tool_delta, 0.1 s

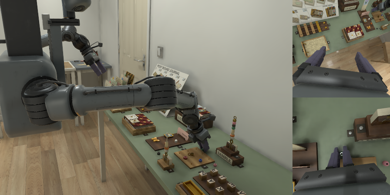R 287 562 976, 43 87 25, 50 0 -87, 15. L -259 293 1358, 58 81 -10, -9 -5 -99, 94. Base. Camera 572, 1 31 95, 100 -2 0

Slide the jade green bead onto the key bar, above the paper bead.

R500500499500500500496 B500500500
